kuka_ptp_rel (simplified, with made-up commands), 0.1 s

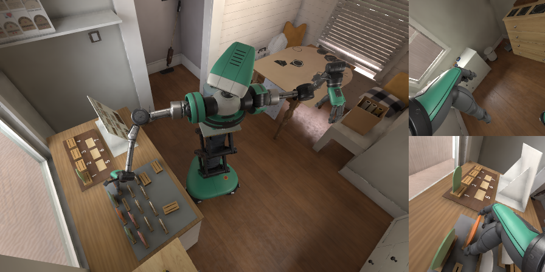R joints 45 96 -78 78 65 -79 160, 208 -755 98, 13 -32 -94, -94 -35 -1, 63, tips 15 -6 124, 15 100 125, 6 43 74, -10 40 66, -21 39 60. L joints 123 76 -59 99 93 -115 23, 343 392 591, 0 0 -100, -100 0 0, 96, tips 15 12 123, 21 -106 124, 4 -106 125, -13 -107 122, -28 -104 102. Torso joints 341. Base. Camera 828 -437 1268, -57 22 -79, 29 96 6

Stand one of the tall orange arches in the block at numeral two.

R: GRIP(56.2)
R: SET_thumb({thumb_x 0.0, thumb_y 5.0, thumb_z 0.0})
R: SET_index({index_x 0.0, index_y -4.5, index_z 0.0})
